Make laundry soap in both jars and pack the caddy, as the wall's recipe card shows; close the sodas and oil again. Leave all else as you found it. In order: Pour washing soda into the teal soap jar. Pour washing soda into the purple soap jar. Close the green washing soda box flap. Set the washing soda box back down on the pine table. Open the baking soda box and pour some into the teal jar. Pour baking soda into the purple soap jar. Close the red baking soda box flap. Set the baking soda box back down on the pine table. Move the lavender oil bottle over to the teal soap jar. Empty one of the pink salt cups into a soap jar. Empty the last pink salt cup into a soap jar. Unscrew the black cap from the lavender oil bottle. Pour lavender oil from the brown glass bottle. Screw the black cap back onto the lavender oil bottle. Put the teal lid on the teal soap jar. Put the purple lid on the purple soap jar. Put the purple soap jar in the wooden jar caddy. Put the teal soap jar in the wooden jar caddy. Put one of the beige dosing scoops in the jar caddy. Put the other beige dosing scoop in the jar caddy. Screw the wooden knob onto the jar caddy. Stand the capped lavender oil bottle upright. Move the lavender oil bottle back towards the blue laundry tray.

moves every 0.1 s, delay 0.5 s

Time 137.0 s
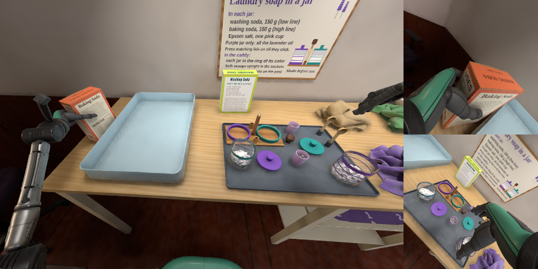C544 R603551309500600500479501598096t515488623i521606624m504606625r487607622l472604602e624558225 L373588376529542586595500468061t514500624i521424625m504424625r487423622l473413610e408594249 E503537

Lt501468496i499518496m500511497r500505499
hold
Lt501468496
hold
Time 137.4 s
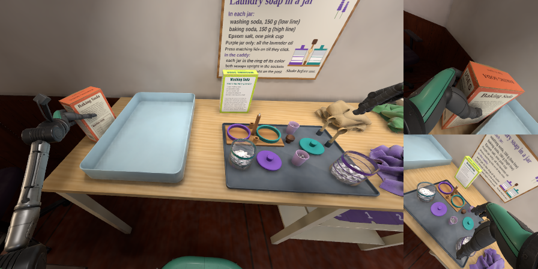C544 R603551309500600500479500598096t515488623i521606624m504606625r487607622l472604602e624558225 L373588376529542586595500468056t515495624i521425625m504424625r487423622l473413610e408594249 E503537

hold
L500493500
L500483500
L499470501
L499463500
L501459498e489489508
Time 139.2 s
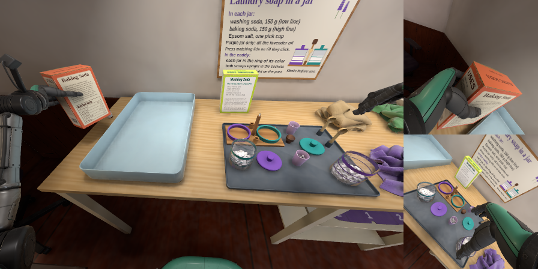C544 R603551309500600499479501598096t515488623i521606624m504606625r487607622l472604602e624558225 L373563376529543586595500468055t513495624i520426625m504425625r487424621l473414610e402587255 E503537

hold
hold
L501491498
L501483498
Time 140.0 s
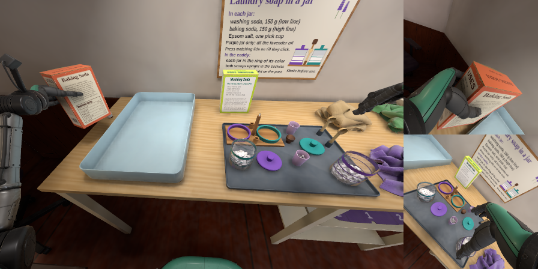C544 R603551309500600499479501598096t515488623i521606624m504606625r487607622l472604602e624558225 L373562376529543586595500468055t513495624i520426625m504425625r487424621l473414610e402587255 E503537

L500488499
Le497498499
hold
hold
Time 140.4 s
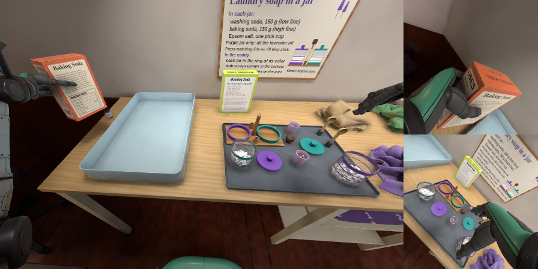C544 R603551309500600499479501598096t515488623i521606624m504606625r487607622l472604602e624558225 L373550376529542586595500468055t514495624i520426625m504425625r487424621l473414610e400582260 E503537

B500499500
B499496498
B496490495
B493483491
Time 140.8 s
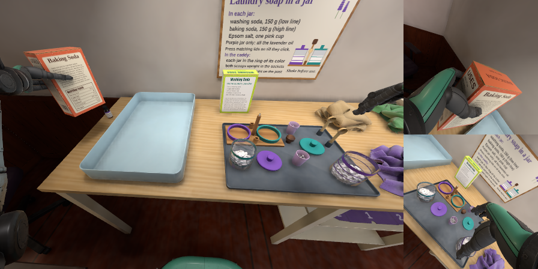C544 R603551309500600499479501598096t515488623i521606624m504606625r487607622l472604602e624558225 L373548376529543586595500468055t515495624i520426625m504425625r487424621l473413610e399581260 E503537

L504495497 B491476488
B489470485
B486464482
B484459480
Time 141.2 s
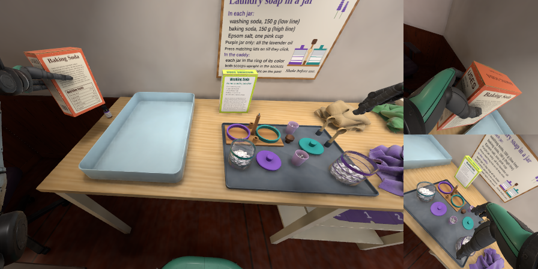C545 R603550309501600499479501598096t515488623i521606624m504606625r487607622l472604602e625558224 L373549376529543586595500468055t514495624i520426625m504425625r487424621l473413610e400581260 E503537

B483456478
Lt503468496 B481454476
B480452475
B480451475
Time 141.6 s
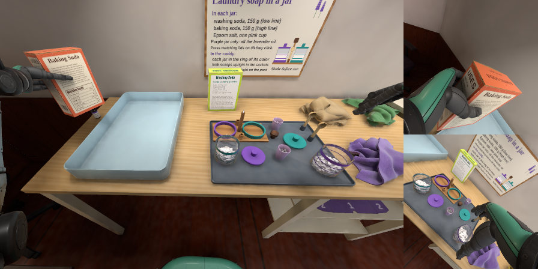C545 R603551309501600499479501598096t515488623i521606624m504606625r487607622l472604602e624558225 L373548376529543586595500468055t514495624i520426625m504425625r487424621l473413610e399581260 E503537

B481451475
B481452476
B482455477
B484458479
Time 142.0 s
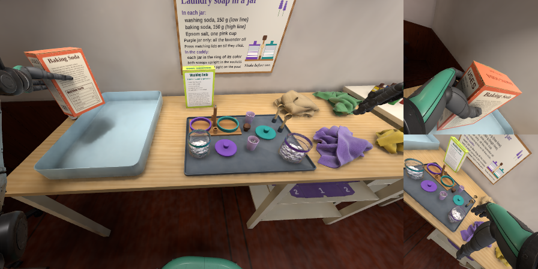C545 R603551309500600499479501598096t515488623i521606624m504606625r487607622l472604602e624558225 L373548376529543586595500468054t514495624i520426625m504425625r487424621l473413610e399581260 E503537

B486463481
B487468484
B489474486
B492480490
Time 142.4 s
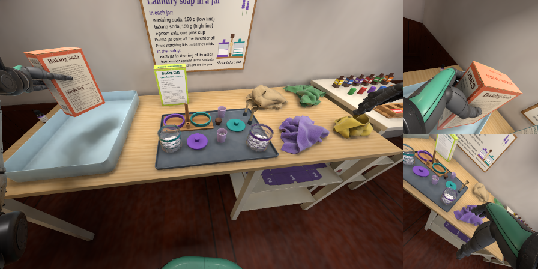C544 R603551309500600499479501598096t515488623i521606624m504606625r487607622l472604602e624558225 L373548376529543586595500468054t513495624i520426625m504425625r487424621l472412610e398581260 E503537

B495487493
B498494497
hold
hold
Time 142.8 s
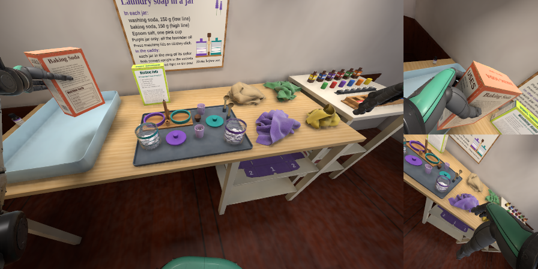C544 R603551309500600500479500598096t515488623i521606624m504606625r487607622l472604602e623558225 L373548376529542586595500468054t514495624i520426625m504425625r487424621l472412610e398581260 E503537

hold
hold
Lt505468496m500509498
hold
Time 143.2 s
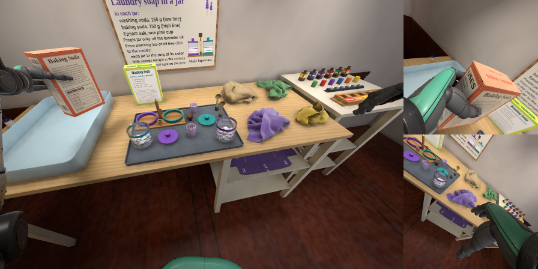C544 R603551309500600500479500598096t515488623i521606624m504606625r487607622l472604602e624558225 L373548376529542586595500468054t514495624i520426625m504425625r487424621l472412610e398581260 E503537

hold
hold
hold
L508498497500503500500
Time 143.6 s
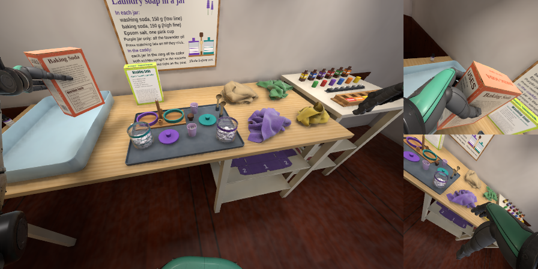C544 R603551309500600499479501598096t515488623i521606624m504606625r487607622l472604602e624558225 L373548376529542586595500468054t513495624i520426625m504425625r487424621l472412610e399581260 E503537

L518499496500506500500
L532500494500511500500
L543502493500515500500
L551502492500518500500
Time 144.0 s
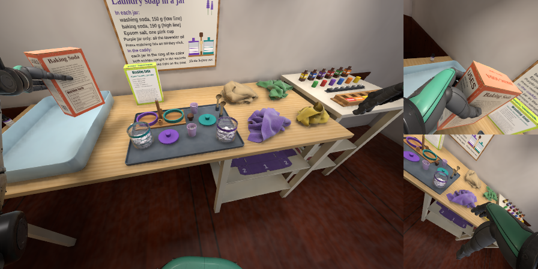C544 R603551309500600499479501598096t515488623i521606624m504606625r487607622l472604602e624558225 L373548376529542586595500468055t514495624i520426625m504425625r487424621l472412610e399581260 E503537

L554502492500519500500
L554502492500519500500
L554503492499519500500e500503495
L554503492499520500500
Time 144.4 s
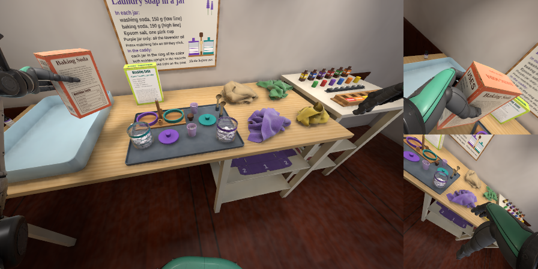C544 R603551309500600499479501598096t515488623i521606624m504606625r487607622l472604602e624558225 L386549374541543580589501454055t514495624i520426625m504425625r487424621l472412610e400583258 E503537

L554503492500520500500
L554503492500519499500
L554503492499519499500
L554502493499519500500
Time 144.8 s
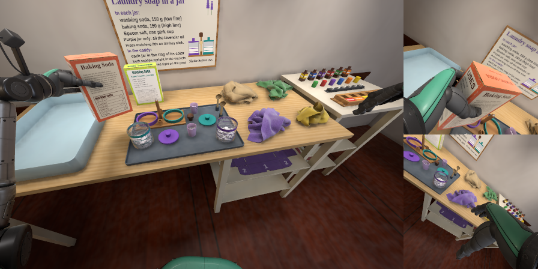C544 R603551309500600499479501598096t515488623i521606624m504606625r487607622l472604602e624558225 L410551370561544566573501431055t514495624i520426625m504425625r487424621l472412610e401586255 E503537

L554502493500519500500
L554503493500519500500
L555503493499519500500
L552502494499518500500
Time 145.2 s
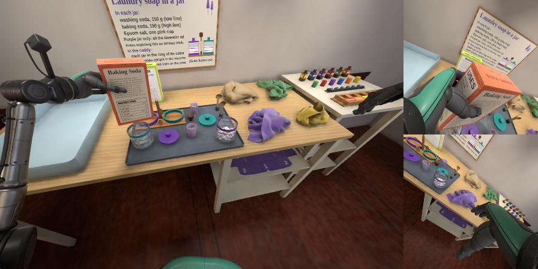C544 R603551309500600499479501598096t515488623i521606624m504606625r487607622l472604602e624558225 L434553366577545545550501413055t514495624i520426625m504425625r487424621l472412610e403587257 E503537

L548502494500517500500
L536501495500513500500
L523500497500508500500
L510499499
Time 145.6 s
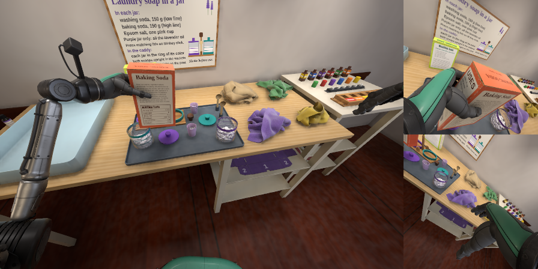C544 R603551309500600499479501598096t515488623i521606624m504606625r487607622l472604602e624558225 L458555362586546521524500403055t514495624i520426625m504425625r487424621l472412610e407587262 E503537

hold
L499497499
hold
hold
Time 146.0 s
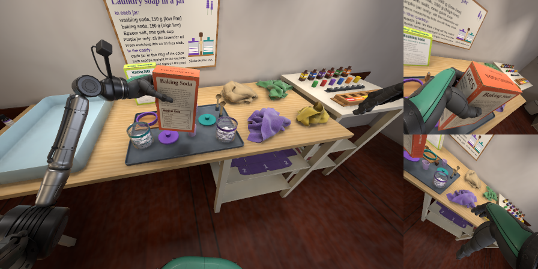C544 R603551309500600499479501598096t515488623i521606624m504606625r487607622l472604602e624558225 L475557360588547504504501400055t514495624i520426625m504425625r487424621l472412610e412586268 E503537

L500498499
hold
L500498499499501500500
R495498503500501503500
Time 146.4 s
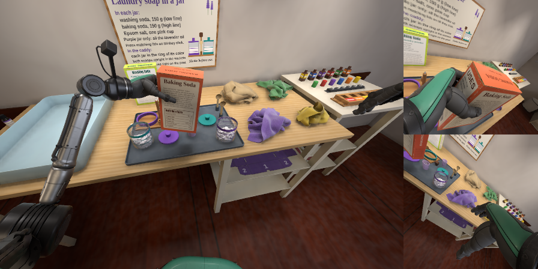C544 R603551309500600499479501598096t515488623i521606624m504606625r487607622l472604602e624558225 L476557360588547503504501400055t514495624i520426625m504425625r487424621l472412610e412586268 E503537

R489497509501502508500
R479496518502503515500
R468494527503505521500
R461493533504506526500
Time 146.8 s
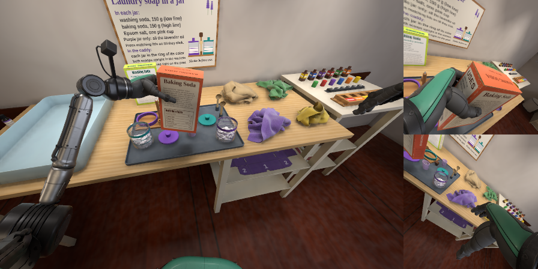C544 R603551309500600499479501598096t515488623i521606624m504606625r487607622l472604602e624558225 L476557360588547503503500400055t514495624i520426625m504425625r487424621l472412610e412586268 E503537

R458493536504507528500
R457493536504507529500
R457493536504507530500
R456494537504507530500 Li501517497r499503500
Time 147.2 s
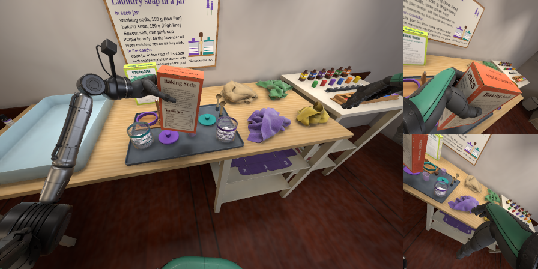C544 R593549317480598502484495599096t515488623i521606624m504606625r487607622l472604602e625555228 L476557360588547502503500400055t514495624i520426625m504425625r487424621l472412610e412586268 E503537

R456495537504507529500
R455495537503505528500
R454494537502504526500
R453494537500501523500
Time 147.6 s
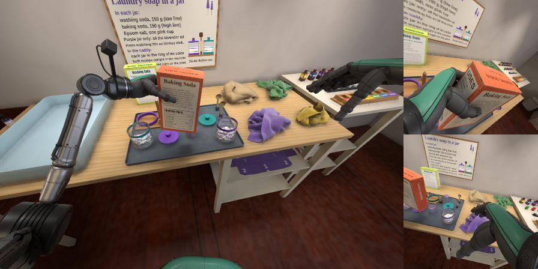C544 R573546333442581510498486599096t515488623i521606624m504606625r487607622l472604602e624555234 L476557360588547502503500400055t514495624i520426625m504425625r487424621l472412610e412586268 E503537

R453494537499499520500
R453493537498498519500
R453494537497497518500
R452494537497497518500
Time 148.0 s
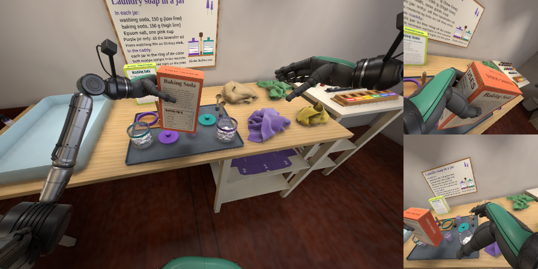C544 R553543349416551518512485598096t515488623i521606624m504606625r487607622l472604602e615567248 L476557360588547502503500400055t514495624i521426626m504425625r486424622l472412610e412586268 E503537

R452494538497497518500
R453494537497497518500 L499498499
R455494535497498517500
R463495528498499514500
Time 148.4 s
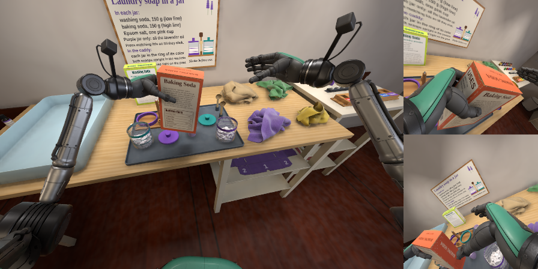C544 R533540366404526513511492599096t515488623i521606624m504606625r487607622l472604602e598574265 L476557360588547502503500400055t514495624i521426626m504425625r486424622l472412610e412586268 E503537

R474497518499499509500
R486498509499500505500e488494507
hold
hold
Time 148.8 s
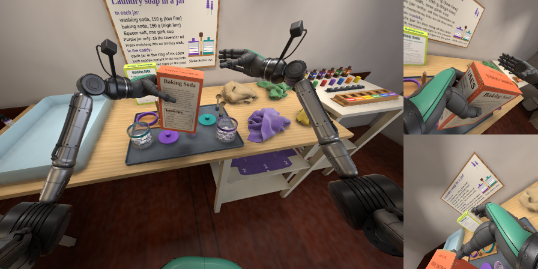C544 R514536382400500507507499600096t515488623i521606624m504606625r487607622l472604602e578574279 L476557360588547502503500400055t514495624i521426626m504425625r486424622l472412610e412586268 E503537

R501500499500500500500
hold
R499499499
R494499498
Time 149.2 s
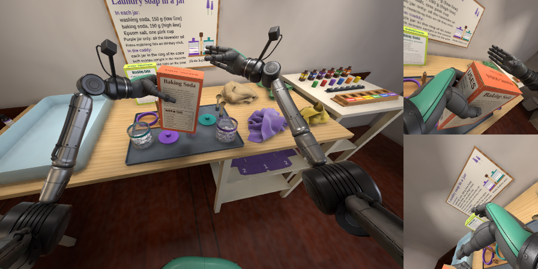C544 R506535387401491507506501600096t515488623i521606624m504606625r487607622l472604602e571571283 L476557360588547502503500400055t514495624i521426626m504425625r486424622l472412610e412586268 E503537

R488500497499501500500
R484505496498502500500e500502499
R484512496e504503498
R489519496e502506496
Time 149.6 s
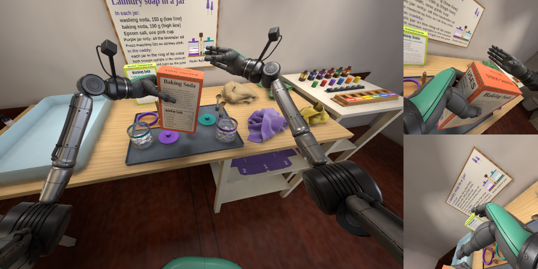C544 R506536387401491507506501600096t515488623i521606624m504606625r487607622l472604602e570572283 L476557360588547502503500400055t514495624i521426626m504425625r486424622l472412610e412586268 E503537

R494524497e498510494
R497522496500500501500
R497519495
R498511492
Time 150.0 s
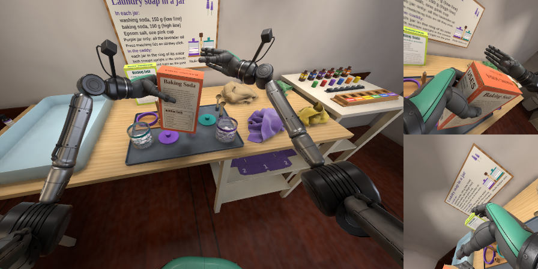C544 R500538386401491508508503600096t515488623i521606624m504606625r487607622l472604602e571572283 L476557360588547502503500400055t514495624i521426626m504425625r486424622l472412610e412586268 E503537

R499503489 Lt504469496i499517496r501504500
R500497488e505507493
R500495488e504505494
R501493492
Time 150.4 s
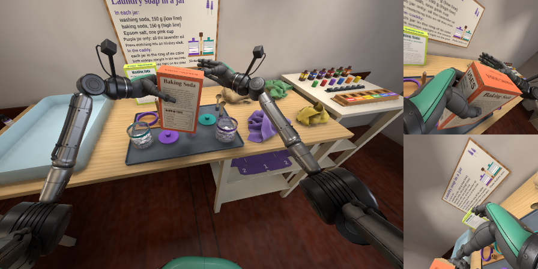C545 R498548385401491508508503600096t515488623i521606624m504606625r487607622l472604602e569577280 L476557360588547502503500400055t514495624i521426626m504425625r486424622l472412610e412586268 E503537

R501490496
R502487499t501497499
R502484499t501496499
R503481497t501495499 Lt508468496i500516496r500505499
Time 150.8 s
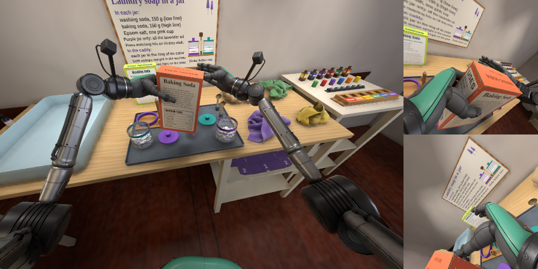C544 R498548381401491509508503600096t515490624i521606624m504606625r487607622l472604602e571580277 L476556360588547502503500400055t512495624i521426626m504425625r487424622l472412610e412586268 E503537

R503478495500501500500
R504476491499502500500t503494498
R505479488499504500500
R504482485499505500500
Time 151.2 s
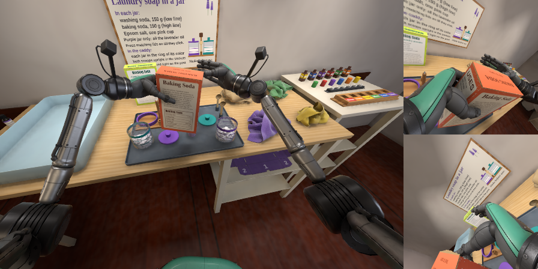C544 R499543380401491509508503600096t514490624i521606624m504606625r487607622l472604602e573578278 L476557360588547502502500400055t512495624i521426626m504425625r487424622l472412610e412586268 E503537

R504484481499505500500
R504486479500506499500 Lt510468496m500508498
R503490477500506499500t497497499
R502493476499505500500
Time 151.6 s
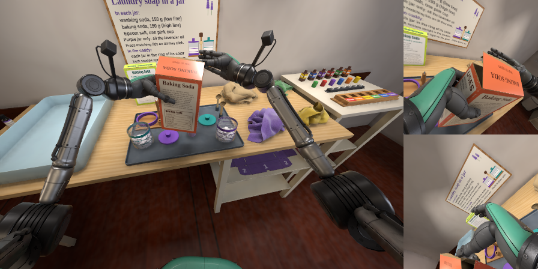C544 R500534377401491512512504599096t517488623i521606624m504606625r487607622l472604602e577576278 L476557360588547502502500400055t511496624i521427625m504425625r487424622l472412610e412586268 E503537

R501497476499505500500t495499499
R501501476500505500500
R500504476500505500500t495502500
R500508478500505500500t496503500
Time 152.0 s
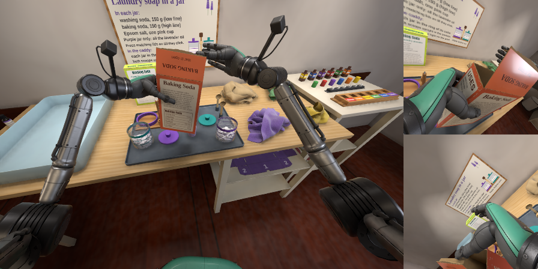C544 R502528369402492521520505598096t519486622i521606624m504606625r487607622l472604602e580579274 L476557360588547502502500400055t512495624i521427626m504425625r487424622l472412610e412586268 E503537

R500512480500505500500t500502501
R499517485500504500500t502501501
R498520489500503500500t502501501
R497521493500502500500
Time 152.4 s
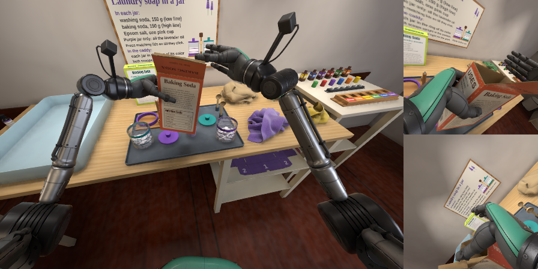C544 R503528359404492528528506596096t514485622i521606624m504606625r487607622l472604602e578586268 L476557360588547502503500400055t516495624i521426626m504425625r487425622l472412610e412586268 E503537

R497521496e499509486 Lt504468496
R498513498e502504493
R500501500e502500500
R505489501e504495506 Lt503468496
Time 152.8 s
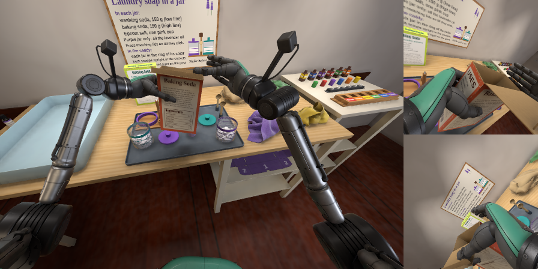C544 R502536353406493535534507594096t515487623i521606624m504606625r487607622l472604602e576593260 L476557360588547502503500400055t516495624i521426626m504425625r487425622l472412610e412586268 E503537

R512481501e508491509
R524484500e519491503
R536492499e530491494
R537497497e531492489
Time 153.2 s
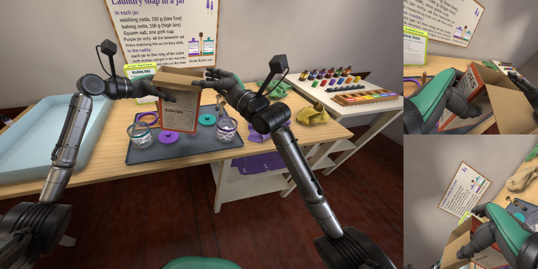C544 R501541352407493535535507593096t515488623i521606624m504606625r487607622l472604602e575595256 L476557360588547502503500400054t516495624i521426626m504425625r487425622l472412610e412586268 E503537

R531498497e525492489
R518499498e515495493
R506499499e506498497
Re501500499 Lt503469496
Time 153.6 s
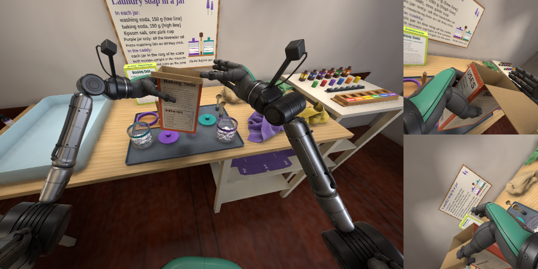C544 R511535352407493535535507593096t515488623i521606624m504606625r487607622l472604602e583592257 L476557360588547502503500400054t515495624i521426626m504425625r487425622l472412610e412586268 E503537

hold
hold
hold
hold
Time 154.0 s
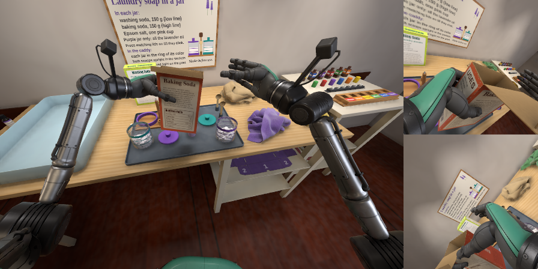C544 R520535352407493535535507594096t515488623i521606624m504606625r487607622l472604602e590589254 L476557360588547502503500400054t515495624i521426626m504425625r487425622l472412610e412586268 E503537

hold
hold
hold
hold
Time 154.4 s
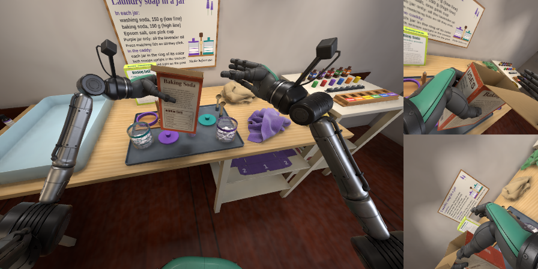C544 R520535352407493535535507593096t515488623i521606624m504606625r487607622l472604602e590589254 L476557360588547502503500400054t514495624i521426626m504425625r487425622l472412610e412586268 E503537

hold
hold
hold
hold
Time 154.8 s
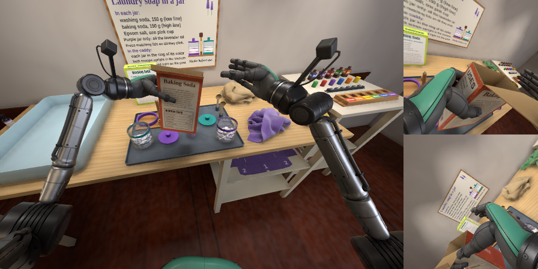C544 R520535352407493535535507593096t515488623i521606624m504606625r487607622l472604602e590589254 L476557360588547502503500400054t514495624i521426626m504425625r487425622l472412610e412586268 E503537

Lt502469496m501508499
hold
hold
hold
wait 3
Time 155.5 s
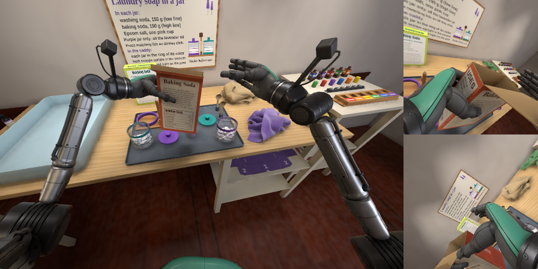C544 R520535352407493535535507593096t515488623i521606624m504606625r487607622l472604602e590589254 L476557360588547502503500400055t513495624i521426626m504425626r487424622l472412610e412586268 E503537

hold
Lt505469496m500509498r501505499
hold
hold
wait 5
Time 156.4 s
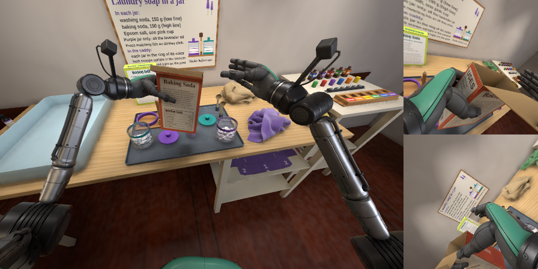C544 R520535352407493535535507593096t515488623i521606624m504606625r487607622l472604602e590589254 L476557360588547502503500400054t514495624i521426626m504425626r487424622l472412610e412586268 E503537

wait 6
R508500495500499496500 L494494502502501502500
R518501490500498491500 L487488505503503506500
R532502484499495483500 L476481509506507512500
R542504479499493476500 L467477513508510518500
R548504475499492472500 L461478516510511521500
R550505473499491471500 L458484517511512522500
R550504472499491470500 L457490517511513523500
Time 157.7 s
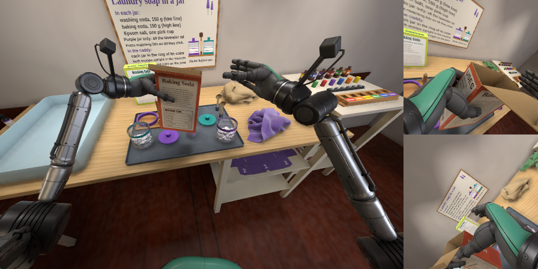C544 R523536350406499534534505594096t515488623i521606624m504606625r487607622l472604602e596586252 L473555361586550502501502400054t514495624i521426626m504425626r487424622l472412610e411584270 E503537

R549504472499491470500 L456493517511513523500
R548504472499490470500e513474476 L457495517511513523500
R548505472498490470500e506487484 L457496517512513524500
R549507472498491470500e503494487 L458498516512512524500
